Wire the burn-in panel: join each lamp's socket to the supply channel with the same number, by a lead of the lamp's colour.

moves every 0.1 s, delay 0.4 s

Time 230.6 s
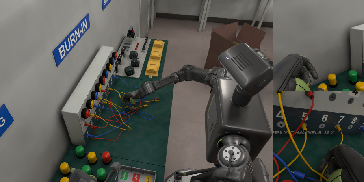C542 R485747489475594477432500573010t518529606i517565608m506543574r490540566l478539559e584698517 L451695352489583555591531472010t518470606i518435608m506456574r490460567l479461559e542671277

R495501493498491496500t500497501i500503501m500500501r500500501l500500501
R495501493498490496500i499503502l500500501
R496500494498492496500
R496500495498494497500
R496500493
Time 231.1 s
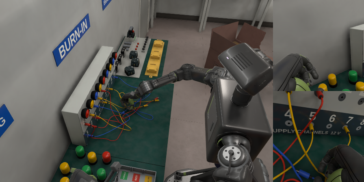C542 R483748486483594471424506564000t518535604i519559605m506543572r490540564l479539558e581697517 L451695352489583555591531472010t518470606i518435608m506456574r490460567l479461559e542671277

R495501492
R497505495
R498508500i500501500
R499510501
R500509501
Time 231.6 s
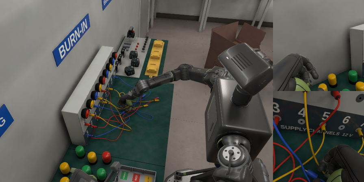C542 R480749482490594467418511557007t518531606i518562608m506543574r490541566l479539559e577697515 L451695352489583555591531472010t518470606i518435608m506456574r490460567l479461559e542671277

R501509502
R501508502
R502507501
R503507500
hold
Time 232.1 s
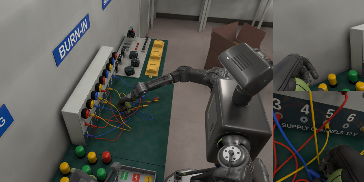C542 R479753482489594467418510557007t518531606i518563607m506543574r490541566l479539559e576699514 L451695352489582555591531472010t518470606i518435608m506456574r490460567l479461559e542671277

R503504501
Ri499501501
hold
hold
R502502499500505499500
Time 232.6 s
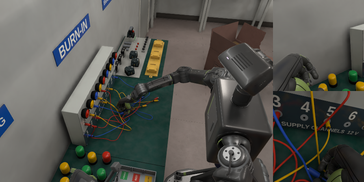C542 R479754482489594467418510557007t518531606i518563607m506543574r490541566l479539559e576699513 L451695352489582555591531472010t518470606i518435608m506456574r490460567l479461559e542671277

R501502498500510499500i499501502
R501503497500511499500
R501503497500510499500
Ri499500501
hold
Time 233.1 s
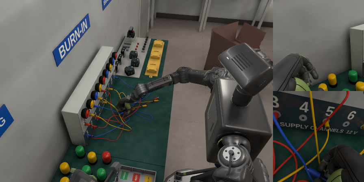C542 R479754482487594468422510562007t518531606i518563607m506543574r490541566l479539559e576700512 L451695352489582555591531472010t518470606i518435608m506456574r490460567l479461559e542671277

hold
hold
R501502500t500504500i501495500
R501503499
Rt500504500i501495500
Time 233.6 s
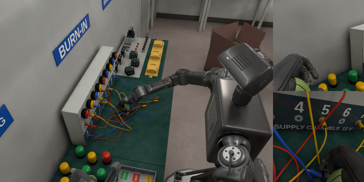C542 R478754481484594470428510568007t518531606i518563608m506543574r490541566l479539559e575702511 L451695352489582555591531472010t518470606i518435608m506456574r490460567l479461559e542671277

Rt500503500i500496500
Ri499501500
Rt500500499i500499499
Rt501503498i501495498m500500498r500500498l500500498
Rt501506496i501492497m500500497r500500497
